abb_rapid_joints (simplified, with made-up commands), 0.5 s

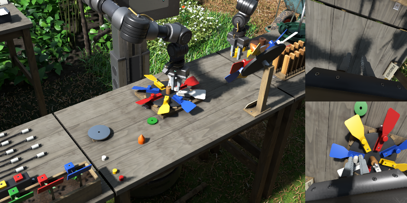R joints 87 0 -110 100 -71 -6 64, 426 -15 121, 0 0 -100, -82 -57 0, 18. L joints 99 65 -125 130 -66 -14 -110, 350 401 145, 0 0 -100, 99 15 0, 32. Torso joints 883. Base. Camera 1664 -814 1119, -71 38 -59, 48 88 0
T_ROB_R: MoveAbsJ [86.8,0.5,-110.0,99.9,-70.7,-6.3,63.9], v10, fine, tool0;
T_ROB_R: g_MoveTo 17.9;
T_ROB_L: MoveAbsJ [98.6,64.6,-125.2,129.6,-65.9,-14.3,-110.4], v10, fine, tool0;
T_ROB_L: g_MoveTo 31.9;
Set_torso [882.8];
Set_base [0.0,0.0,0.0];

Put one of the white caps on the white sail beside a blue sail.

T_ROB_R: MoveAbsJ [84.0,-12.8,-111.5,88.5,-69.5,-5.4,79.2], v200, fine, tool0;
T_ROB_R: g_MoveTo 0.0;
T_ROB_L: MoveAbsJ [98.7,64.4,-125.1,129.7,-66.0,-14.2,-110.2], v10, fine, tool0;
